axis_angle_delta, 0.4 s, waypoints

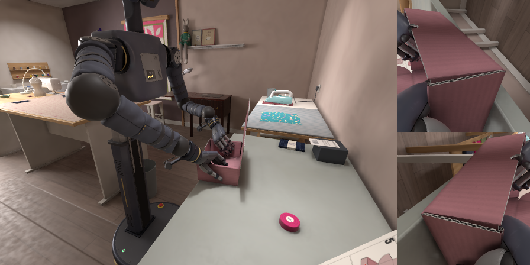R 477 -124 888, 72 -4 -69, -6 99 -13, 4, tips 13 42 122, 21 61 124, 4 61 124, -12 60 121, -28 61 109. L 450 123 892, 70 17 -69, -12 99 12, 37, tips 15 -28 124, 21 -83 125, 4 -78 125, -13 -70 122, -28 -62 109. Base. Camera 637 -700 1316, -37 85 -37, 92 39 -1

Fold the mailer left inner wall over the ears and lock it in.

right position: 0.0 -0.1 -0.7; rotation: 0.31 -0.43 0.85 0.8; gripper: 0.0; thumb: 0.7 3.4 -2.1; index: -0.1 -1.9 -0.7; middle: 0.1 -0.8 -0.3; ring: 0.1 -0.3 -0.1; little: 0.0 0.0 0.0
left position: 0.2 0.2 0.0; gripper: 3.2; thumb: 0.0 -0.5 0.0; index: 0.0 0.1 0.0; middle: 0.0 0.1 0.0; ring: 0.0 0.0 0.0; little: 0.1 0.2 0.0
base: 0.0 0.0 0.0
